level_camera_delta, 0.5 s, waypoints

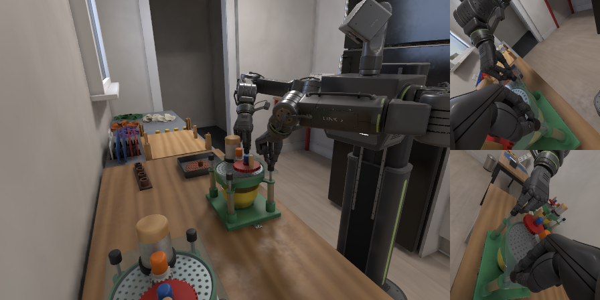R 67 296 848, -2 100 0, -19 0 -98, 0, tips 11 31 104, 20 41 105, 5 40 102, -8 34 50, -18 34 46. L 126 295 694, -1 100 -1, 37 0 -93, 0, tips 12 -32 104, 20 -47 105, 5 -41 102, -8 -35 50, -18 -33 46. Base. Camera 480, -2 34 94, 100 5 0

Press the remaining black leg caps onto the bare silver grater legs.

R493445535500500499568t502467500i501540500m501541503r500498504l500500503 L511452469501500499572t501535501i500466500m501459502r500501505l500500502 B500500500
